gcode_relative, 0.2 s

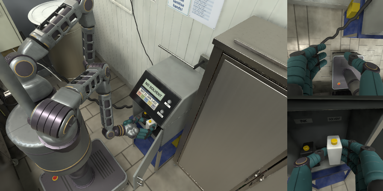R 606 -167 748, 90 -24 -35, -25 -97 1, 44, tips 0 -41 231, 37 31 234, 0 32 234, -37 33 234. L 498 293 804, 20 -10 -97, 2 -99 11, 71, tips 0 51 232, 37 -48 235, 0 -48 235, -37 -48 235. Camera 29 -739 2083, 43 48 -77, 77 -64 3

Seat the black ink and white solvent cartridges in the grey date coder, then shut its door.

T1 G91 G1 X21.2 Y-17.1 Z-11.3 A0.1 B-0.9 C5.1 S29.5
T2 G91 G1 X0.0 Y0.0 Z0.0 A0.0 B0.0 C0.0 S71.3
